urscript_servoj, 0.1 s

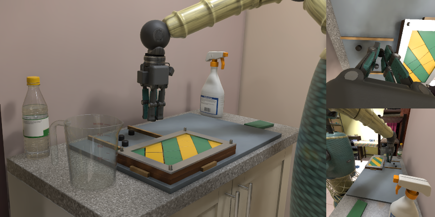R joints 131 10 61 102 -51 -66 -17, 629 147 98, 0 1 -100, -100 0 0, 15. Torso joints 477. Camera -199 655 339, 81 -54 -23, -54 -84 3
servoj([2.2855, 0.1668, 1.0619, 1.7820, -0.8871, -1.1482, -0.2976])
rq_move(221)
set_torso([0.477])

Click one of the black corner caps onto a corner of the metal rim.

servoj([2.3176, 0.2387, 1.0481, 1.8838, -0.8986, -1.1348, -0.2828])
rq_move(238)
